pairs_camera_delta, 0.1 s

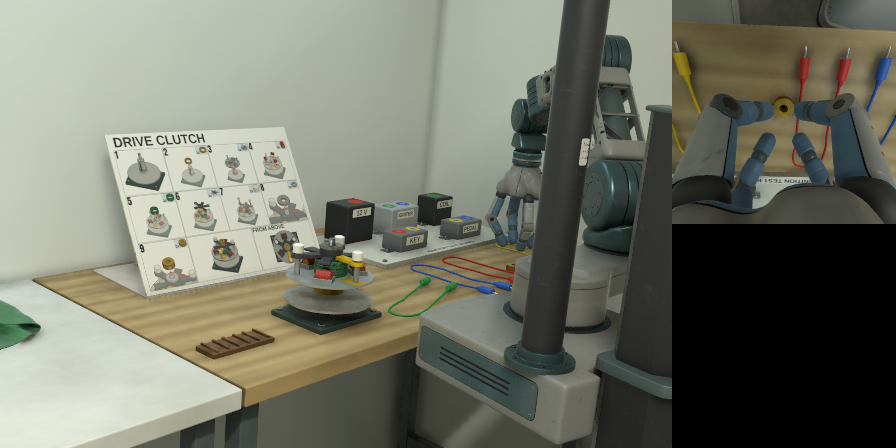R 382 33 1831, -7 97 23, -100 -6 -7, 39, tips 0 -29 158, 29 0 157, 0 28 158, -28 0 158. Base. Camera 1315, 7 -97 -23

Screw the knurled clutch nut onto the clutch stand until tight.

position x=+0 y=+4 z=+1 rotation rx=+0.0 ry=+0.1 rz=+0.0 grip=-1 thumb thumb_x=+0 thumb_y=-1 thumb_z=+0 index index_x=+0 index_y=+0 index_z=+0 middle middle_x=+0 middle_y=+0 middle_z=+0 ring ring_x=+0 ring_y=+0 ring_z=+0 | base forward=+0 left=+0 turn_left=+0.0
